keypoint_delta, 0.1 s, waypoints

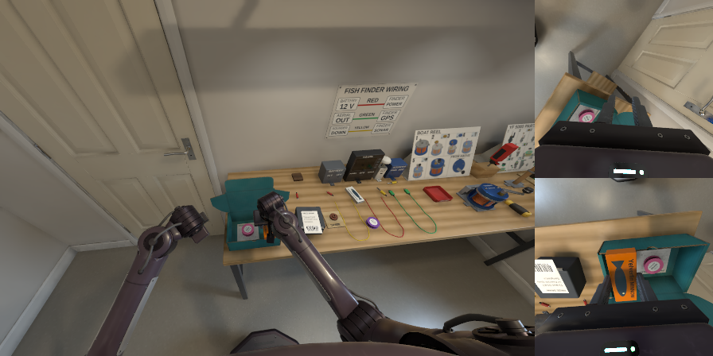R 6 643 383, -2 97 24, -99 1 -12, 43. L -255 584 341, -24 87 44, -60 -48 64, 30. Base. Camera 784, 0 70 71, 100 0 0

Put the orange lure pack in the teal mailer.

R501500500494500500506500501 L501500501500500498500500499 B499513500
